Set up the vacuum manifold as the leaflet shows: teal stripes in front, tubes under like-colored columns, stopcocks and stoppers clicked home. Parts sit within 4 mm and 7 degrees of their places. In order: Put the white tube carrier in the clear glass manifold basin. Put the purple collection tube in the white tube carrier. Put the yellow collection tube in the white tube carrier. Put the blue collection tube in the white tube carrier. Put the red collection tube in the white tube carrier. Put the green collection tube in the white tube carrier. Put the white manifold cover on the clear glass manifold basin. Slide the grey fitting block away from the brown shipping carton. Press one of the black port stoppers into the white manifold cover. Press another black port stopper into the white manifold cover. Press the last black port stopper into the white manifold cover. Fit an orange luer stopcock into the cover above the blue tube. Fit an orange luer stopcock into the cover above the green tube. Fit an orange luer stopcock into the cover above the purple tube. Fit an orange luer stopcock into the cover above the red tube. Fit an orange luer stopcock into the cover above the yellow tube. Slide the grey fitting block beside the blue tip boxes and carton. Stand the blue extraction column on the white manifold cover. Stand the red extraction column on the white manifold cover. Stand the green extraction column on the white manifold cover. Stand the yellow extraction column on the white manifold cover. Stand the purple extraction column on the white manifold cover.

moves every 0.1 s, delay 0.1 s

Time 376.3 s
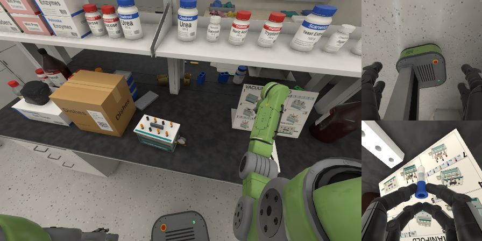C551 R617645378537586534432500573010t518487646i518513646m482506646r482496646e566617290 L391748232529596497512500599126t518574647i518426647m482426647r482574647e439647236 E492551

hold
hold
hold
hold
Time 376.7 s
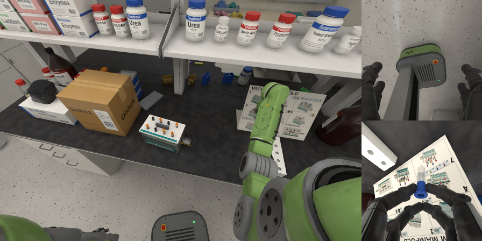C551 R617645378537586534432500573010t518486647i518512646m482506646r482496646e565617290 L390748232529596497512500599126t518574647i518426647m482426647r482574647e437647236 E492551

hold
hold
hold
hold
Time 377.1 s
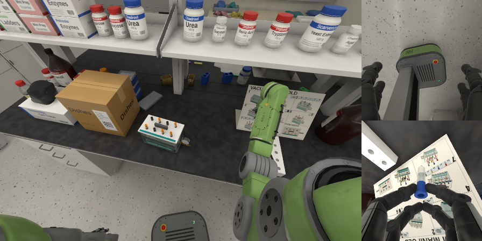C551 R616645379537586534432500573010t518486647i518512646m482506646r482496646e565617291 L389748233529596497512500599126t518574647i518426647m482426647r482574647e436647236 E492551

hold
hold
R486488498
R469479498
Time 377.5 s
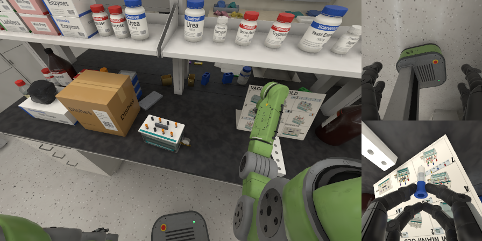C551 R616645378537587534432500573010t518486647i518512646m482506646r482496646e564617290 L389748233529596497512500599126t518574647i518426647m482426647r482574647e436647236 E492551

R451475499500502500500
R440478499500503500500
R433480499500503500500
R431484499499503500500
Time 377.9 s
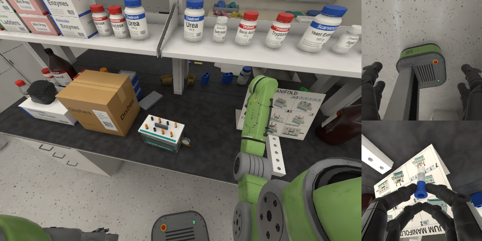C551 R595636378538586534434500575010t518486647i518512646m482506646r482496646e555615290 L389748233529596497512500599126t518574647i518426647m482426647r482574647e437647236 E492551

R431486499499504500500
R432488499500504501500
R432489498500504501500e473487503
R431490498500504500500e473484505
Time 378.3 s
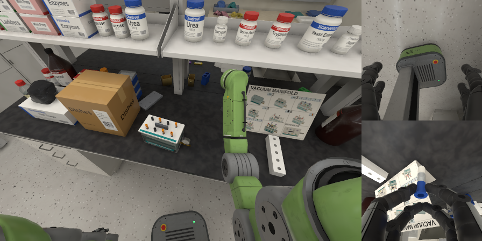C551 R567630378540586532438500578010t518486647i518512646m482506646r482496646e544612290 L390748233529596497512500599126t518574647i518426647m482426647r482574647e437647236 E492551

R430490498500503500500
R430492498500503501500
R431493499500503501500
R432494499499503501500
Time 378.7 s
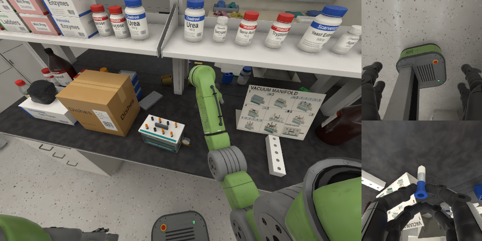C551 R538626378542586530442500582010t518486647i518512646m482506646r482496646e532606294 L390748233529596497512500599126t518574647i518426647m482426647r482574647e437647236 E492551

R432495498499503500500
R432496498500503500500
R432497498501503501500
R433499498501503501500
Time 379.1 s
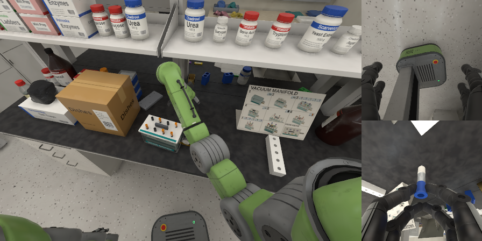C551 R509625378544586527446501584010t518486647i518512646m482506646r482496646e516598299 L390748233529596496512500599126t518574647i518426647m482426647r482574647e437647236 E492551

R433502498500503501500e461478513
R436505498500502501500e461477512
R446509499
R459512499
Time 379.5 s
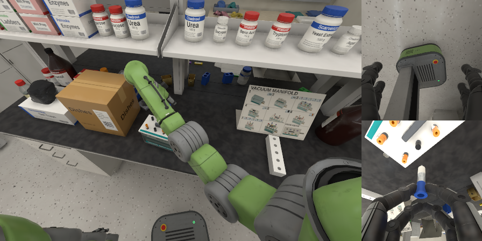C551 R482626377545586524450502587010t518486647i518512646m482506646r482496646e501588304 L390748233529596497512500599126t518574647i518426647m482426647r482574647e438648236 E492551

R478509499
hold
hold
hold
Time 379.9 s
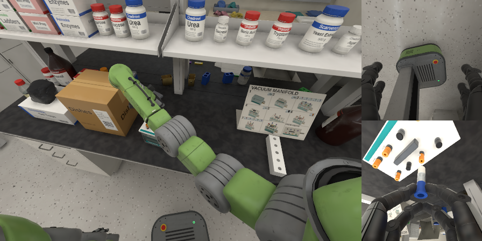C551 R473629377545586525450501586010t518486647i518512646m482506646r482496646e497588305 L390748232529596497512500599126t518574647i518426647m482426647r482574647e438647236 E492551

R502499499
hold
hold
R502499500
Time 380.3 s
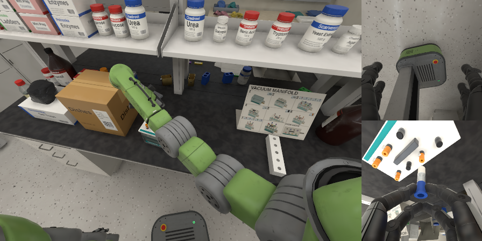C551 R473629377544586525450501586010t518486647i518512646m482506646r482496646e497588305 L390748233529596497512500599126t518574647i518426647m482426647r482574647e438647236 E492551

hold
hold
hold
hold
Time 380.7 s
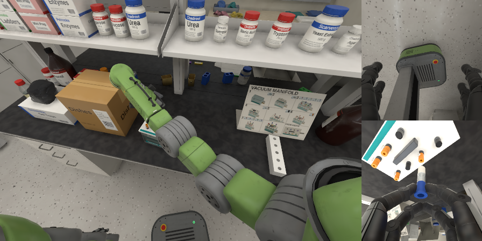C551 R473629377544586525449501586010t518486647i518512646m482506646r482496646e497588305 L390748233529596497512500599126t518574647i518426647m482426647r482574647e438647236 E492551

R501503499500501500500
R500506499499501500500
R500508499498501499500
R501507499
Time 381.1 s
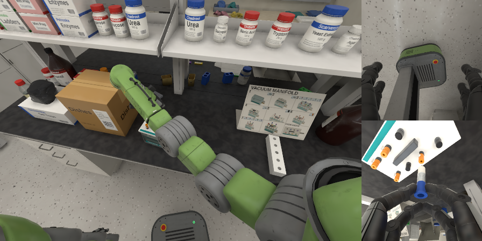C551 R473631377545586524450502587010t518486647i518512646m482506646r482496646e497588306 L390748233529596497512500599126t518574647i518426647m482426647r482574647e438647236 E492551

R501504499
hold
hold
R502499498
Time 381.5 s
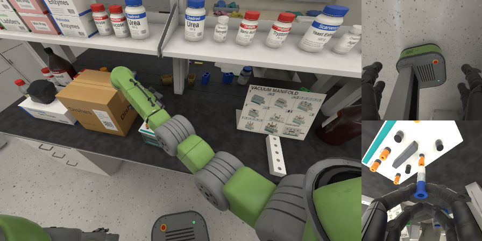C551 R473633377545586523451503587010t518486647i518512646m482506646r482496646e496588306 L390748233529596497512500599126t518574647i518426647m482426647r482574647e438647236 E492551

hold
R502500498
R502501498499499500500
R502502499
R502502499
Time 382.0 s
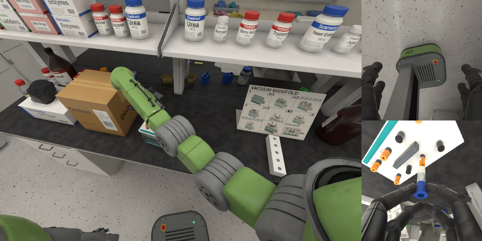C551 R473633377545586523450504586010t518486647i518512646m482506646r482496646e497589306 L390748233529596497512500599126t518574647i518426647m482426647r482574647e438647236 E492551

R501503498
R501504498
R501505499
R502505499
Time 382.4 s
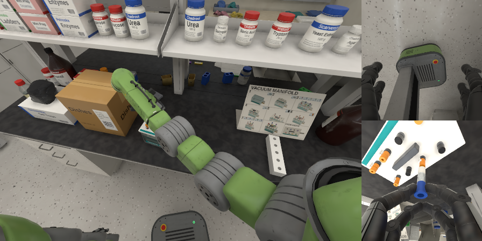C551 R473635377545586523450504587010t518486647i518512646m482506646r482496646e496590306 L390748233529596497512500599126t518574647i518426647m482426647r482574647e438647236 E492551

R502503499
hold
hold
hold
hold
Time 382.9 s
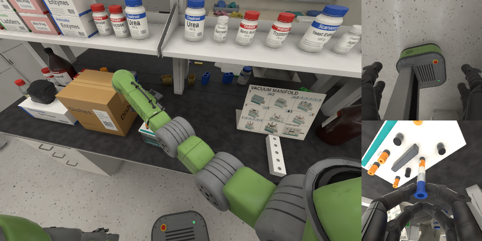C551 R473636377545586523450504586010t518486647i518512646m482506646r482496646e496590306 L390748233529596497512500599126t518574647i518426647m482426647r482574647e438647236 E492551

R502500498
R503501498
hold
hold
Rt500512495i500484493
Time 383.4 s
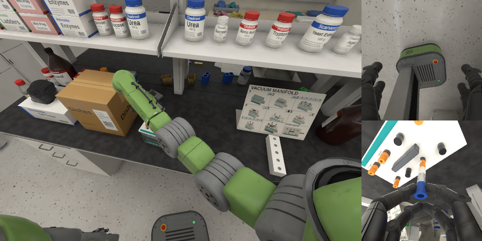C551 R473636377545586523450503586010t518486647i518512646m482506646r482496646e497591306 L390748233529596497512500599126t518574647i518426647m482426647r482574647e438647236 E492551

hold
Rt500506498i500491497m500492497r500508496
Rt500499500i500499500m500499500r500501500
Ri500501500m500501500r500499500
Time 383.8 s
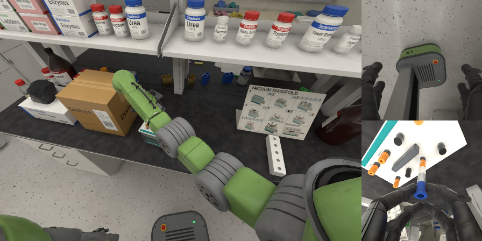C551 R473636377545586523450503587012t518485647i518513646m482507647r482495647e497591306 L390748233529596497512500599126t518574647i518426647m482426647r482574647e438647236 E492551

Rt500499500i500501500m500501500r500499500
Rt500498500i500502500m500502500r500498500
Rt500497500i500502500m500502500r500498500
Rt500492500i500509500m500512500r500488500
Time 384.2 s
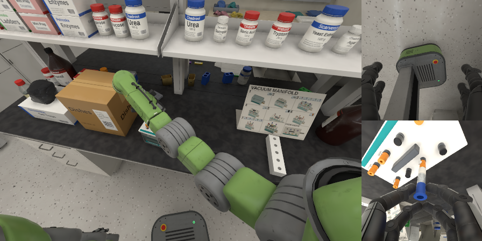C551 R473637377545586523450504586016t518483647i518515646m482509647r482493647e497591306 L390748233529596497512500599126t518574647i518426647m482426647r482574647e438647236 E492551

Rm500513500r500485500
Rt500497500i500506500
Ri500502500
hold
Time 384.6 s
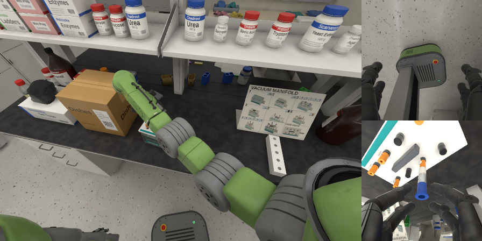C551 R473637377545586523450504586029t518477647i518522646m482522647r482478647e497591306 L390748233529596497512500599126t518574647i518426647m482426647r482574647e438647236 E492551

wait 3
R501498498
R501496498
R502492499
R502487499
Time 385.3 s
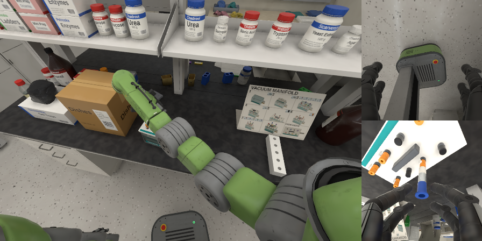C551 R473635377545586523450504586029t518477647i518522646m482522647r482478647e497590306 L390748233529596497512500599126t518574647i518426647m482426647r482574647e438647236 E492551

R502482499
R501478498
R502480499
R502490498
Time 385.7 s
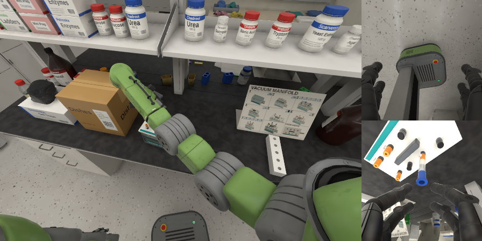C551 R473627377545586523450503586029t518477647i518522646m482522647r482478647e496585306 L390748233529596497512500599126t518574647i518426647m482426647r482574647e438647236 E492551

hold
hold
hold
B499498499
B496493496
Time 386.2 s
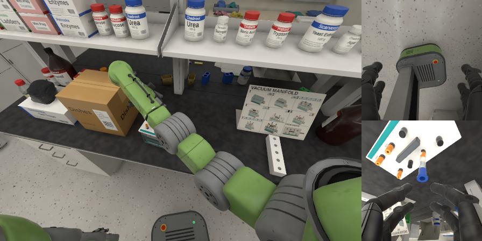C551 R473627377545586523450504586029t518477647i518522646m482522647r482478647e497585306 L390748232529596497512500599126t518574647i518426647m482426647r482574647e438647236 E492551

B493485492
B488476488
B484467484
B480460481
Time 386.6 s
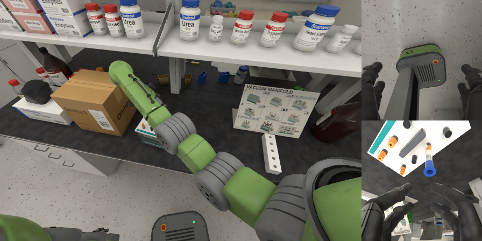C551 R475627377546586522450504586029t518477647i518522646m482522647r482478647e502585305 L392748232529595496512500599126t518574647i518426647m482426647r482574647e443648235 E492551

B477454477
B474448474
B471443472
B469440470
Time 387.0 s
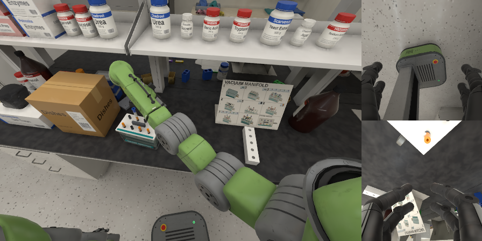C551 R474627377545586523450504587029t518477647i518522646m482522647r482478647e497585306 L391748232529596497512500599126t518574647i518426647m482426647r482574647e439647236 E492551

B468438468
B467436467
B467435467
B467435468
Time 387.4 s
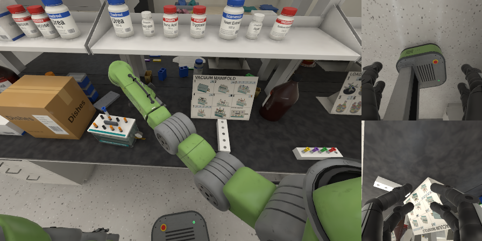C551 R473627377545586523450504586029t518477647i518522646m482522647r482478647e501585305 L390748232529596497512500599126t518574647i518426647m482426647r482574647e442647235 E492551

B468437469
R500499499 B469440470
B471445471
B474449474
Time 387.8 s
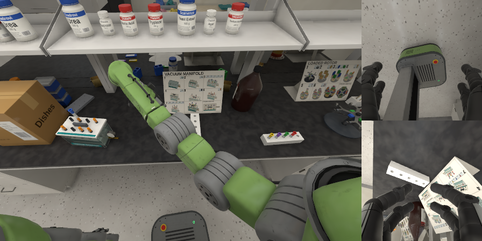C551 R473627377545586523450504586029t518477647i518522646m482522647r482478647e495585306 L389748232529596497512500599126t518574647i518426647m482426647r482574647e436647236 E492551

B477455478
B481461481
B485469484
B489477488
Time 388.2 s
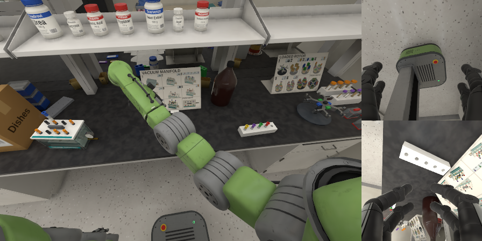C551 R472627377545586523450503586029t518477647i518522646m482522647r482478647e495585307 L389747233529596497512500599126t518574647i518426647m482426647r482574647e436647237 E492551

B492485492
B497493497
hold
hold
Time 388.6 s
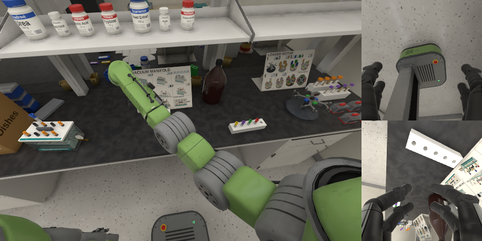C551 R472627377545586523450503586029t518477647i518522646m482522647r482478647e495585307 L389747233529596497512500599126t518574647i518426647m482426647r482574647e436647237 E492551

hold
hold
hold
hold
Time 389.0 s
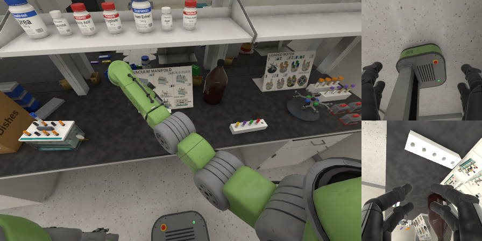C551 R473627377545586523450504586029t518477647i518522646m482522647r482478647e497585306 L390748232529596497512500599126t518574647i518426647m482426647r482574647e439647236 E492551

hold
hold
hold
hold
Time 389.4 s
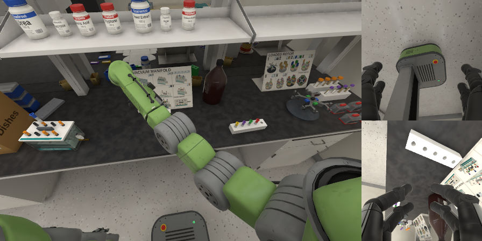C551 R473627377545586523450504586029t518477647i518522646m482522647r482478647e496585306 L390748233529596497512500599126t518574647i518426647m482426647r482574647e437647236 E492551

R517495500m500501500r500499500
R535492502
R551494504500498501500
R561499505500496500500
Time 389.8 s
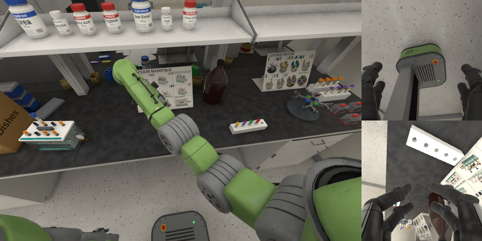C551 R482625378545586523449503586029t518477647i518522646m482523647r482477647e504589305 L390748233529596497512500599126t518574647i518426647m482426647r482574647e439647236 E492551

R566504505500496500500
R566507506500496500500
R565509506500496499500
R565511506500496499500e534521492
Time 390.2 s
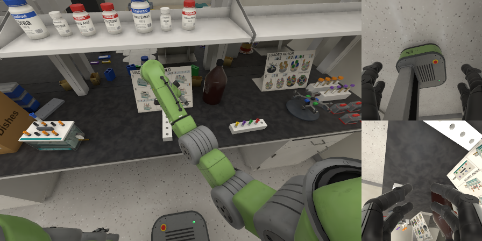C551 R510628381542587527443502582029t518477647i518522646m482523647r482477647e519600301 L390748233529596497512500599126t518574647i518426647m482426647r482574647e437647236 E492551

R565512506500497499500e533519492
R566512506501497500500e532518491
R565513506501496500500e530518492
R565513506500496500500e529518494 Le501501500
